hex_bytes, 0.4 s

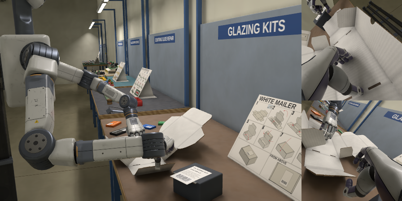R 22 400 981, 11 87 49, 17 -50 85, 27, tips 16 18 107, 16 76 108, 6 43 75, -10 40 66, -21 39 60. L -96 464 1291, 2 100 -1, -32 1 95, 81, tips 15 2 124, 21 -94 125, 4 -95 125, -12 -96 122, -28 -96 107. Base. Camera 480, -1 18 98, 100 3 0

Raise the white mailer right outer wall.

8017F0819805805806B128017DE8487F383985A7F980785A7FE7FF81E8008008008008008008008008004ED800800800800800800800800800800800800800800800800800800
